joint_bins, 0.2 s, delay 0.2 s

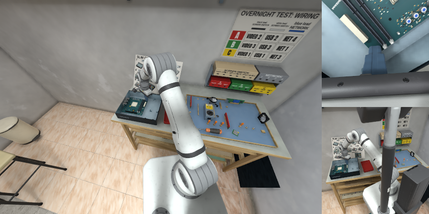R joints -17 47 85 0 48 -108, 648 183 883, 0 0 -100, 81 58 0, 0. Torso joints 505. Base. Camera -1 140 1536, 64 -8 -76, -12 -99 0

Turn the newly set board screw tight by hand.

128 128 128 128 127 221 0 128 128 128 128
